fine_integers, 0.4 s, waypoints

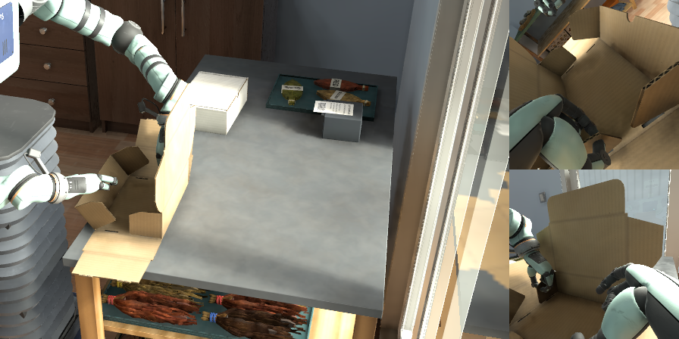R 364 -94 117, -2 81 -59, 98 14 16, 38, tips 13 5 95, 13 73 96, 5 37 62. L 448 128 41, -2 17 -99, -18 97 17, 0, tips 15 -30 91, 16 -41 91, 6 -38 50. Base. Camera 942 -1353 982, -15 84 -51, 98 20 4
36434,-9414,11671,-14782,-18587,-9317,3757,1272,482,9544,1284,7332,9614,523,3666,6208,44774,12795,4115,2873,-31107,-2706,0,1504,-2969,9068,1635,-4148,9121,599,-3830,4998,0,0,0

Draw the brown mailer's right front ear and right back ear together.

36056,-10207,10711,-14178,-15876,-10962,3729,1267,525,9522,1256,7421,9618,524,3670,6253,44891,13008,3692,2927,-31013,-2734,9,2031,-5057,7651,2006,-2746,8030,555,-3780,5245,0,4,0
